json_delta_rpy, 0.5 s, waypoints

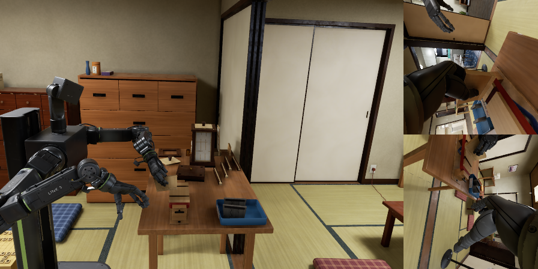R 449 -419 960, 44 -37 -82, 65 76 0, 81, tips 13 -10 103, 18 89 104, 3 90 105, -11 90 102, -24 88 86. L 537 -117 927, 64 -3 -77, -5 100 -7, 8, tips 13 -29 105, 20 -49 106, 5 -50 106, -8 -35 49, -18 -35 44. Base. Camera 623 -1336 1492, 5 96 -27, 100 -4 4

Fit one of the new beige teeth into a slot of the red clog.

{"right": {"position": {"x": 0.1, "y": 0.2, "z": 0.2}, "thumb": {"thumb_x": -0.1, "thumb_y": 0.1, "thumb_z": 0.0}, "index": {"index_x": 0.0, "index_y": -0.1, "index_z": 0.0}, "middle": {"middle_x": 0.0, "middle_y": -0.1, "middle_z": 0.0}, "ring": {"ring_x": 0.0, "ring_y": -0.1, "ring_z": 0.0}, "little": {"little_x": 0.0, "little_y": -0.1, "little_z": 0.0}}, "left": {"position": {"x": -51.1, "y": -5.0, "z": -37.5}, "rotation": {"roll": 0.1, "pitch": 0.3, "yaw": 0.4}, "grip": 0.00, "thumb": {"thumb_x": 0.8, "thumb_y": -9.3, "thumb_z": -2.5}, "index": {"index_x": -0.6, "index_y": 4.8, "index_z": -2.2}, "middle": {"middle_x": -0.1, "middle_y": 3.6, "middle_z": -1.4}, "ring": {"ring_x": -0.1, "ring_y": 0.0, "ring_z": -0.1}, "little": {"little_x": 0.3, "little_y": -0.1, "little_z": -0.1}}}
